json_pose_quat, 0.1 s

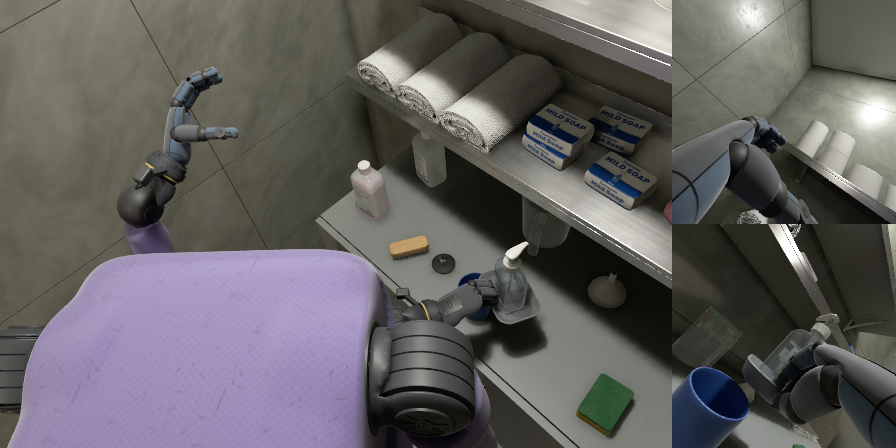R 340 -344 136, 24 -64 -73, 27 -68 68, 0, tips 17 35 105, 26 49 106, 7 49 106. L 432 57 610, 33 -94 9, -84 -34 -43, 83, tips 17 11 104, 26 -92 107, 7 -92 107. Camera -187 -301 1120, 58 23 -78, 10 -97 -21
{"right": {"position": [0.340, -0.344, 0.136], "rotation": [0.362, 0.914, 0.170, 0.062], "gripper": 0.000, "thumb": [0.017, 0.035, 0.105], "index": [0.026, 0.049, 0.106], "middle": [0.007, 0.049, 0.106]}, "left": {"position": [0.432, 0.057, 0.610], "rotation": [0.284, 0.450, -0.500, 0.683], "gripper": 0.083, "thumb": [0.017, 0.011, 0.104], "index": [0.026, -0.092, 0.107], "middle": [0.007, -0.092, 0.107]}}

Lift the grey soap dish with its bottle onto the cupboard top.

{"right": {"position": [0.320, -0.375, 0.132], "rotation": [0.364, 0.907, 0.199, 0.073], "thumb": [0.021, 0.062, 0.090], "index": [0.026, 0.029, 0.095], "middle": [0.007, 0.038, 0.101]}}
